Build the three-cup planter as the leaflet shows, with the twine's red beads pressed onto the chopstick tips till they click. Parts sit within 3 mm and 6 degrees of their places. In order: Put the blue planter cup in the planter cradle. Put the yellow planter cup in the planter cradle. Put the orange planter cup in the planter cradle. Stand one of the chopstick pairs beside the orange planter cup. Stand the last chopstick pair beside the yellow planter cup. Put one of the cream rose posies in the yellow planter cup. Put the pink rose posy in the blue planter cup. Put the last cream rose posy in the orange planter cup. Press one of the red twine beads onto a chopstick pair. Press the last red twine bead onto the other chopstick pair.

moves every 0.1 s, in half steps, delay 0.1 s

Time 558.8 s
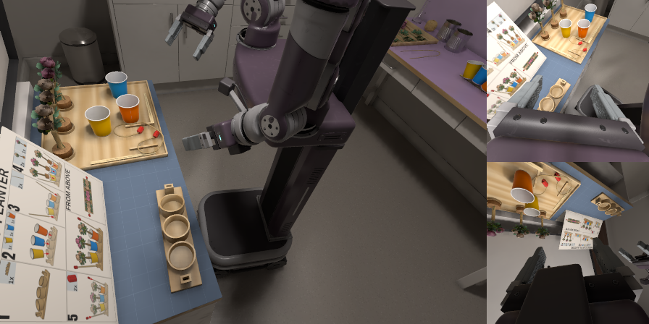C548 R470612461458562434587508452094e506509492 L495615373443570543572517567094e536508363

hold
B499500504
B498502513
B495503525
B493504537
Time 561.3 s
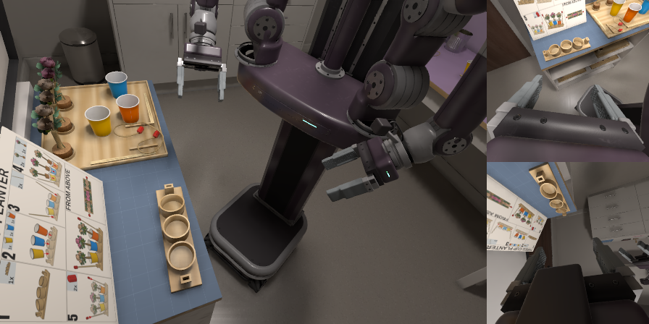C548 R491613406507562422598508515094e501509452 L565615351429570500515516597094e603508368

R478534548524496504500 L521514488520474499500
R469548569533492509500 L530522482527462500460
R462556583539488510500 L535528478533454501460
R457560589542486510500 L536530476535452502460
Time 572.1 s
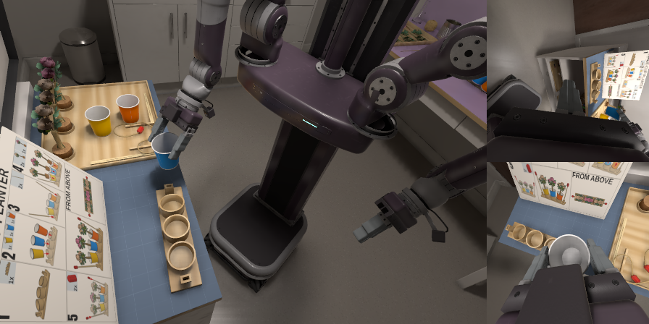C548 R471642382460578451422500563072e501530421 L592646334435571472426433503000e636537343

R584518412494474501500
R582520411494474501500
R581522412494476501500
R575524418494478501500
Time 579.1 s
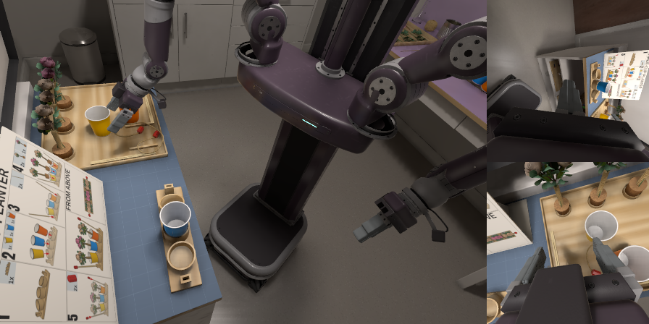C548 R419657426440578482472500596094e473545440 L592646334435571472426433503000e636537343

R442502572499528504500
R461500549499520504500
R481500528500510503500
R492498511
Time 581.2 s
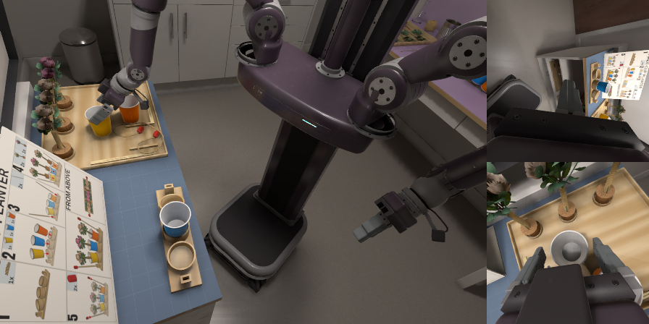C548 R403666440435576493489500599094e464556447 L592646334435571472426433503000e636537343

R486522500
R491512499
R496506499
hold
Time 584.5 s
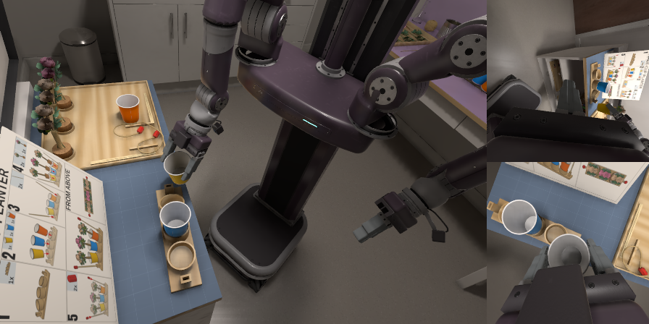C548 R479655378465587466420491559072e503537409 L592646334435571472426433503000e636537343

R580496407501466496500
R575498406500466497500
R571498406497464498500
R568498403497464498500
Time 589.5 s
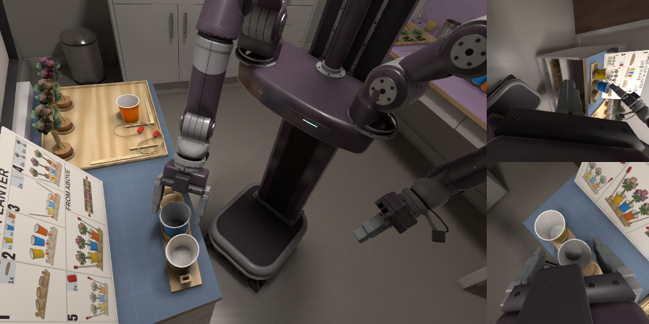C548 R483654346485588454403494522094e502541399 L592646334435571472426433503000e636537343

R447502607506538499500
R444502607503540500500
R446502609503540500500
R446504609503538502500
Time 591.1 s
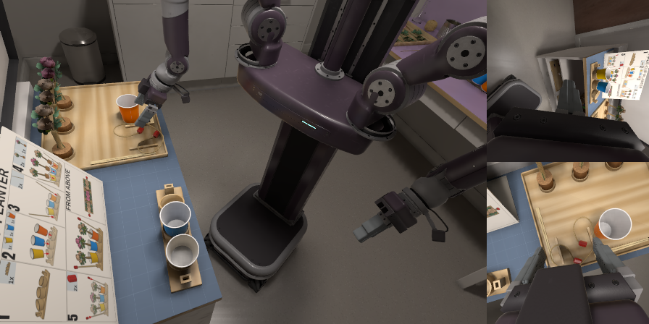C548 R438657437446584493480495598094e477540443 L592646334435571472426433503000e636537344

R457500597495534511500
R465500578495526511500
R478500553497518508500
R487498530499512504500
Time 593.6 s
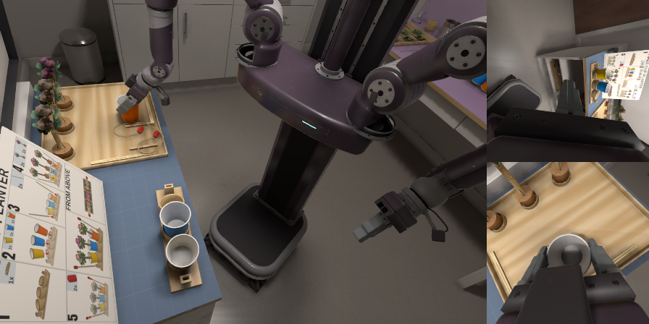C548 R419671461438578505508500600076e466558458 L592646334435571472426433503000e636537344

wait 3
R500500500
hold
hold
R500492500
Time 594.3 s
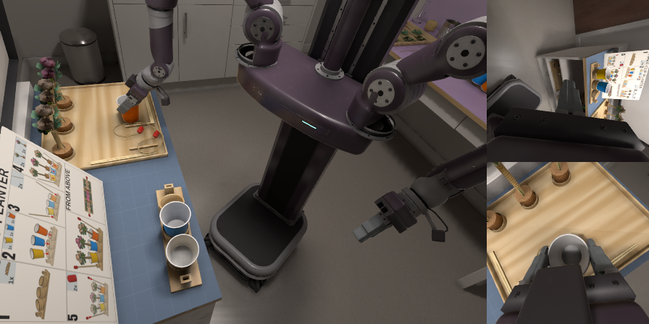C548 R419671461438578505508500600073e466558458 L592646334435571472426433503000e636537344

R501482498
R510470490500496500500
R522462476500490497500
R539466454498482496500
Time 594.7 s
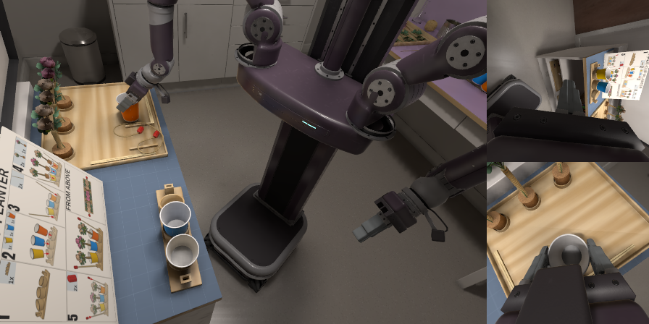C548 R420667460438578504507500600072e467554457 L592646334435571472426433503000e636537344

R556472434496476495500
R565480421495470494500
R571486413495468494500
R573488410493466495500
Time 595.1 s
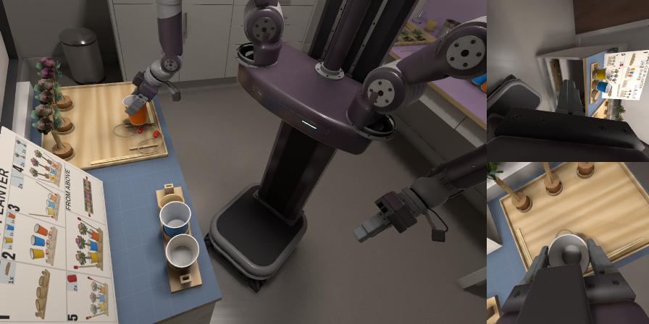C548 R431661447441581492490502599072e472546452 L592646334435571472426433503000e636537344

R575488411492466497500
R576490409492466497500
R577490407492464497500
R574490408491464499500
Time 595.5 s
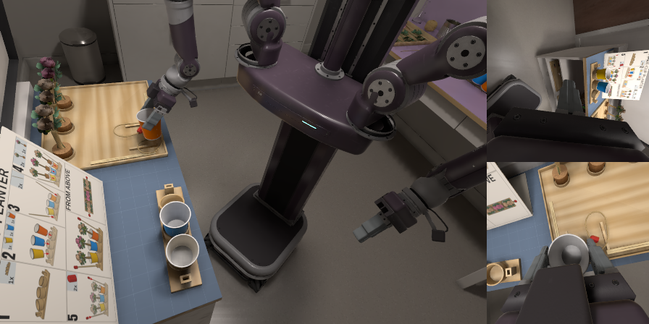C548 R448658427447582476466506594072e477543442 L592646334435571472426433503000e636537344

R576492409490466500500
R576492409489466502500
R576492409489466502500
R575494411489466502500
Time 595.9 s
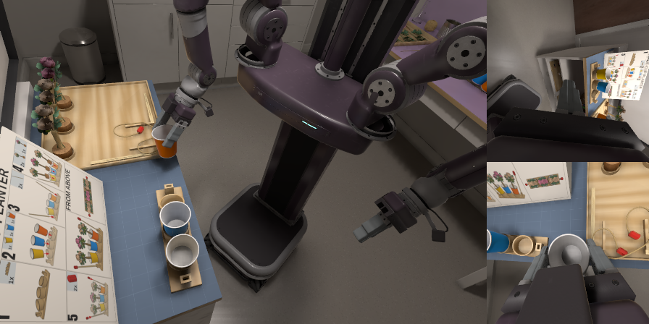C548 R464656407455579459443511582072e485542429 L592646334435571472426433503000e636537344

R576494409488466504500
R576494409488466504500
R575494413488468504500
R572494418488470504500
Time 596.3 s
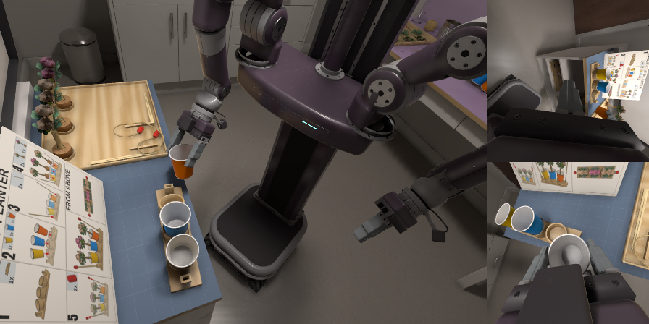C548 R480655387465575443425514565072e496544415 L592646334435571472426433503000e636537344

R565494428489472505500
R548494446490480503500
R530496467493486503500
R513498485
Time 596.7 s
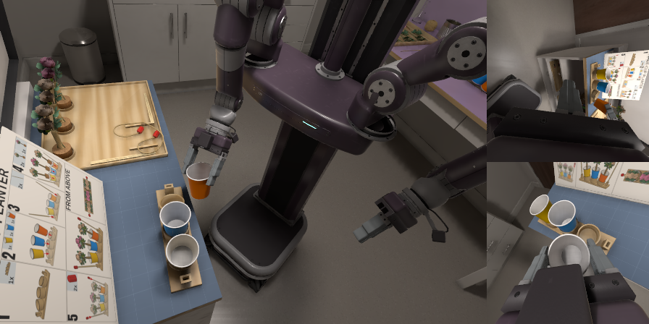C548 R494654372474569433414515549072e507546407 L592646334435571472426433503000e636537344

hold
hold
hold
hold
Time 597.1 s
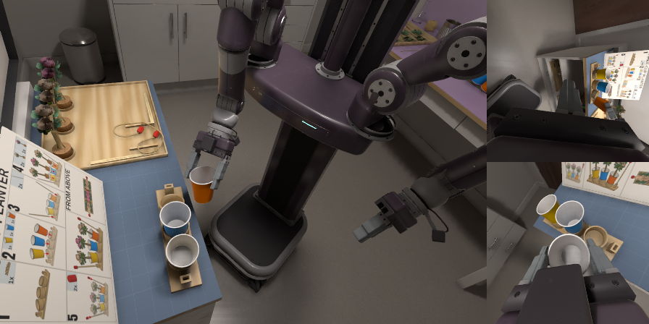C548 R495654369476568431412515546072e508547406 L592646334435571472426433503000e636537344

hold
hold
R498500503
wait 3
R489498502
R476500503
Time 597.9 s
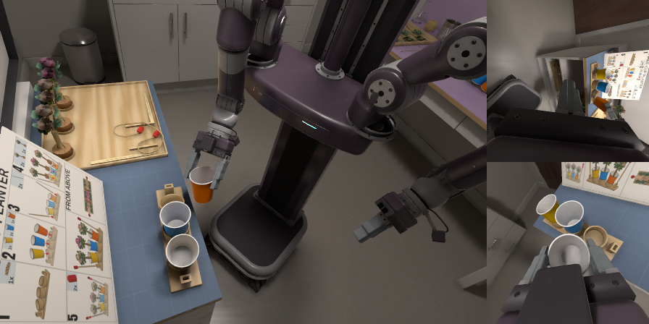C548 R495654370476568431412515546072e508547407 L592646334435571472426433503000e636537344

R457502502
R438504501
R428504501
R428504501
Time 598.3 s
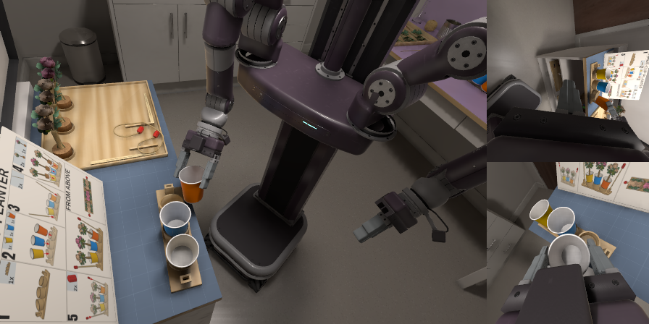C548 R486655369476568431412515545072e499547409 L592646334435571472426433503000e636537344

R444508500
R458512497500502500500
R475518497
R490524498
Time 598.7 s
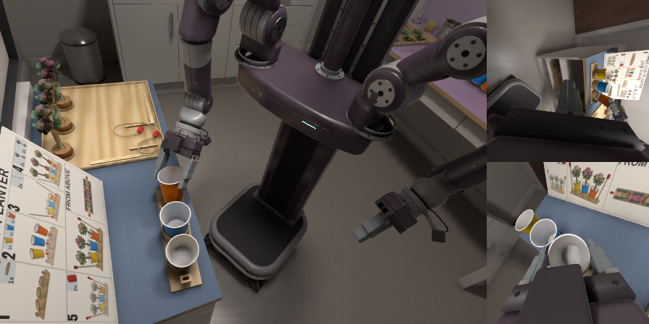C548 R474657369476568431412515546072e490550413 L592646334435571472426433503000e636537344

R500530497
R503532495
R503526495
R501522498
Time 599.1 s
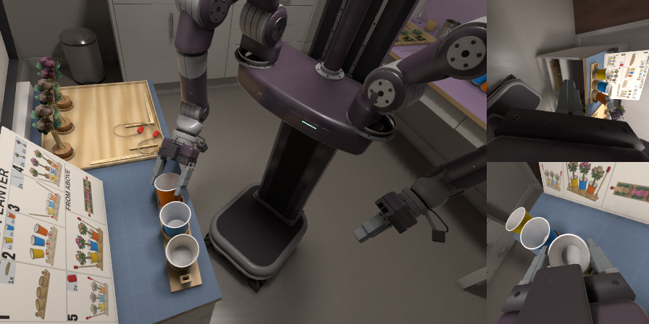C548 R472664367476568431413515546072e488556410 L592646334435571472426433503000e636537344

R500514500
R502506501
R500502503
hold
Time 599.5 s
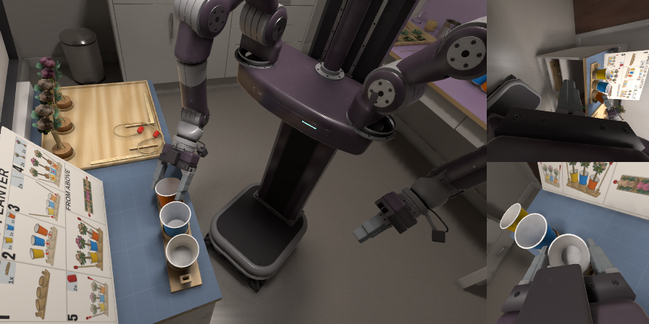C548 R473667367475568431413515546072e488560409 L592646334435571472426433503000e636537344

hold
R500498500
R501498498
hold
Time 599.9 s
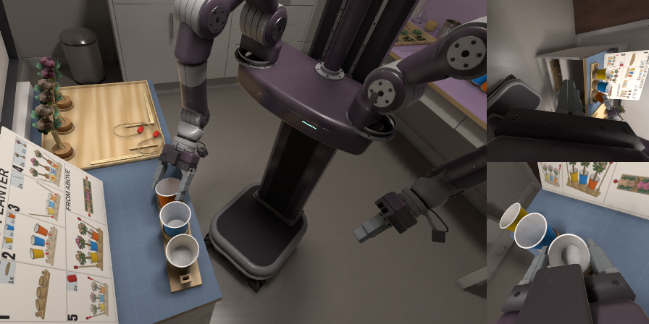C548 R473667366475568431413515546072e488560409 L592646334435571472426433503000e636537344

hold
hold
R500498503498500499522
hold
hold
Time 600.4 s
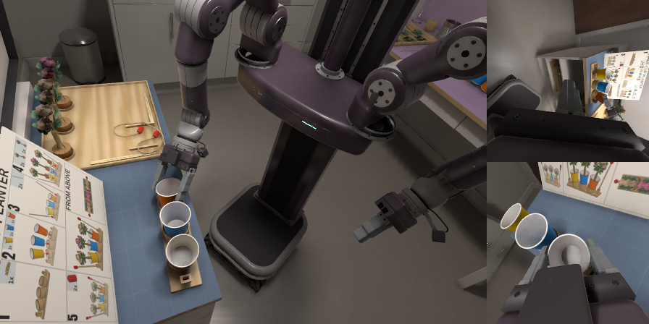C548 R473667366476568431413516546087e488560409 L592646334435571472426433503000e636537344

hold
R500496503e507498507 Le501500498
R501490508
R506476519
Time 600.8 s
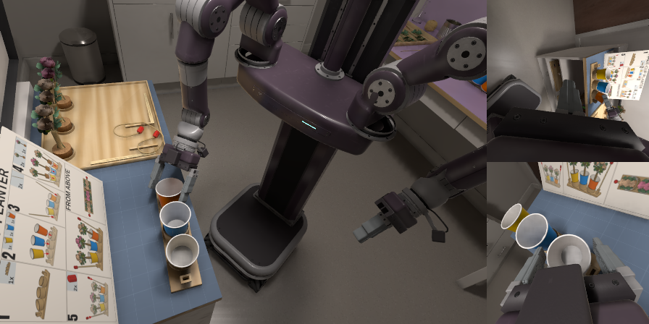C548 R473667367476568430413516546094e489560410 L592646334435571472426433503000e636537343

R510462531502498501500
R506456543503494507500
R501458554504484512500
R492470560508474520500
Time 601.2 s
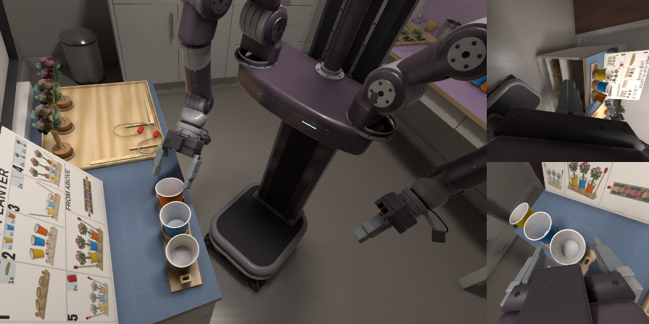C548 R475659374476568431411512543094e489552415 L592647334435571472426433503000e636537343

R481488565511462530500
R473502567515454535488
R470508567515452538500
R472510568514450539460
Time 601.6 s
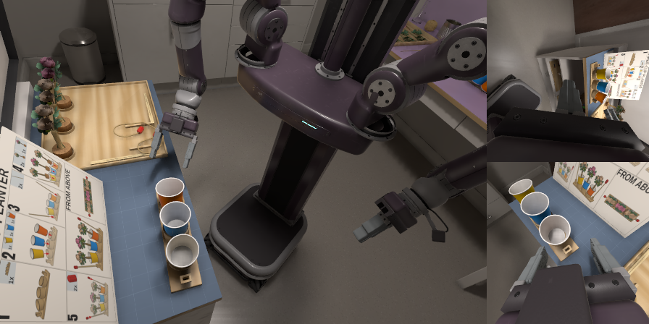C548 R471657388481569430402488514082e483548428 L592646334435571472426433503000e636537343

R473510567513450541460
R473510567511450540470
R474510565512450538500
R474510562512450538500
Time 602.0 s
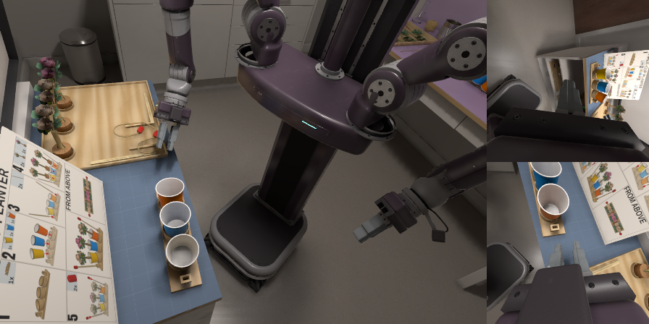C548 R465659403487571430412460475022e476549443 L592646334435571472426433503000e636537343

R474512562510448539500
R475512560507448539500
R478512560507448539500
R478512560507448539500
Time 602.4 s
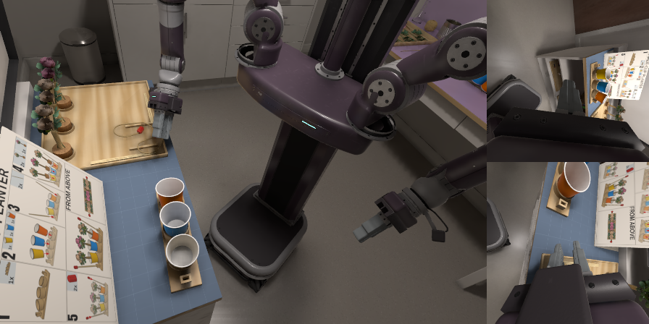C548 R459661416493572431443440443022e473552455 L592646334435571472426433503000e636537343

R476512559507448539500
R477512557507448539500
R477512557504446539500
R477512557502446538500
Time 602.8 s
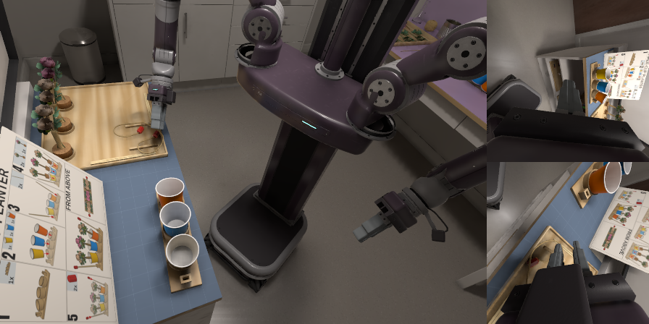C548 R454664428499574432489433427022e471554464 L592646334435571472426433503000e636537343

R477512557502446538500
R479512554501446537500
R479512554501446537500
R479512554498446538500
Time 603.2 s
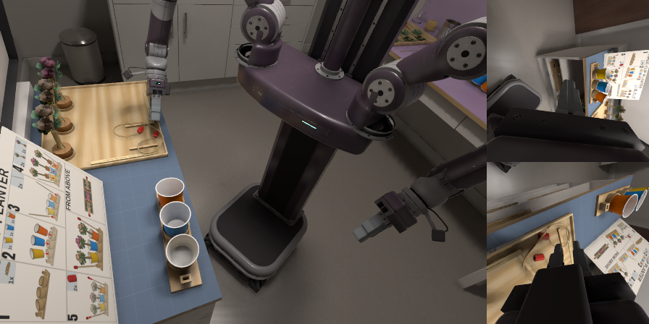C548 R449667440506574433539437433022e470559471 L592646334435571472426433503000e636537343

R479512551496446537500
R480512549496446537500
R480512549496446537500
R481510548495448535500
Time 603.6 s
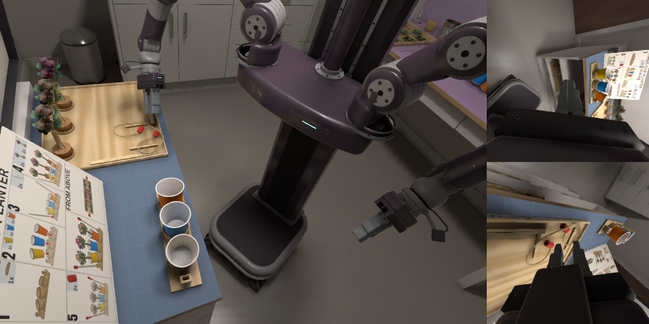C548 R444669452512575435578452460022e468565477 L592646334435571472426433503000e636537343

R481510548493448534500
R481512548492446536500
R481512548492446536500
R483510545491448533500
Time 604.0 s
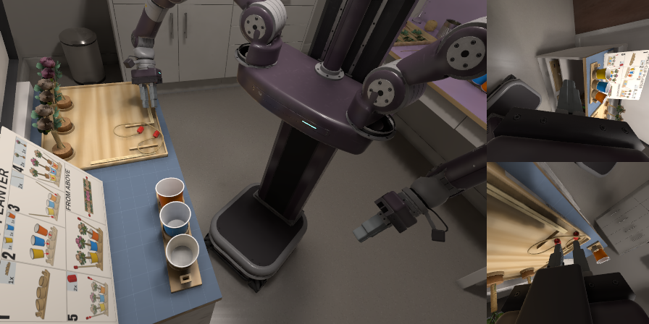C548 R440672463518575436597476500022e466572482 L592646334435571472426433504000e636537343

R484510540491452530500
R487508532493462524500
R491506520496476517500
R495502511499488509500e504516501 Le501500498
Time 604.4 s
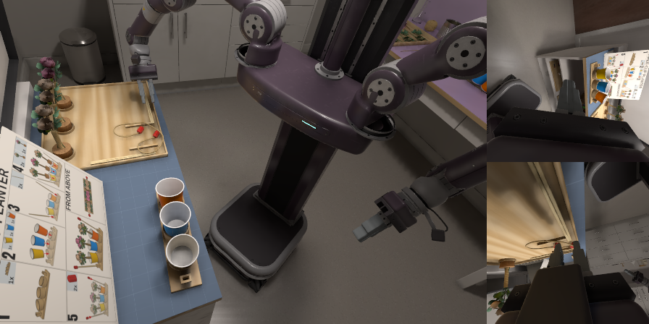C548 R437674471523575438595497532022e465580486 L592646334435571472426433504000e636537343

R500500503499496504500
hold
R501498498500500500500
hold
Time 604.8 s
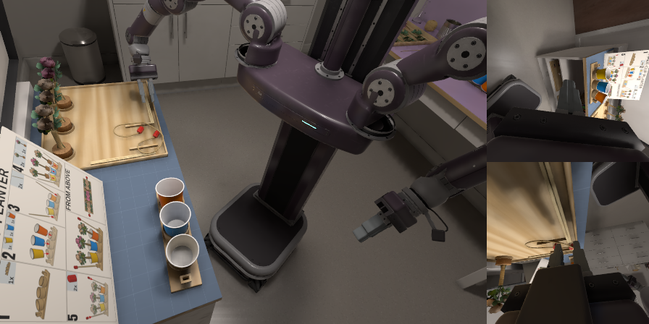C548 R436674472523576439593501536022e466582486 L592646334435571472426433503000e636537343

hold
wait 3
R502498497
hold
hold
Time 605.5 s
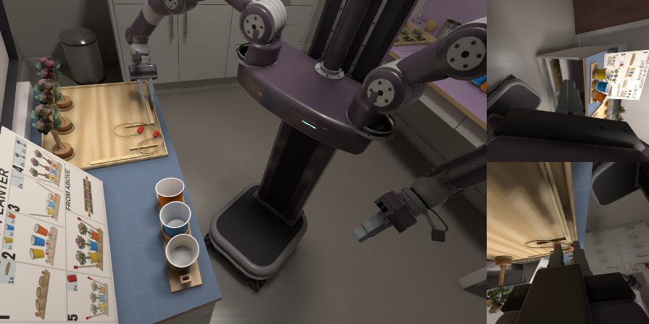C548 R436674472523576439593500536022e466582486 L592646334435571472426433503000e636537343

hold
R501504498
R502508494
R501514488
R500520486501498498500
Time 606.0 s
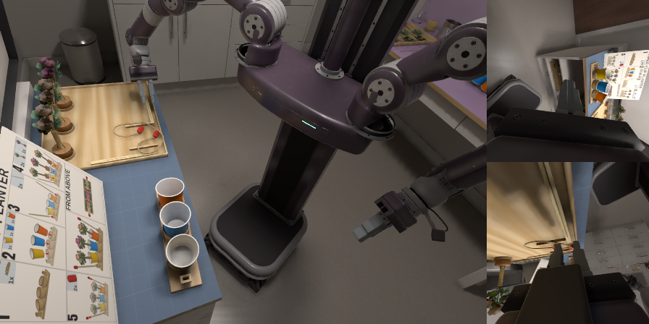C548 R437675471523575439593500536022e465582485 L592646334435571472426433503000e636537343

R502522487
R502520490
R502516494
R501512498
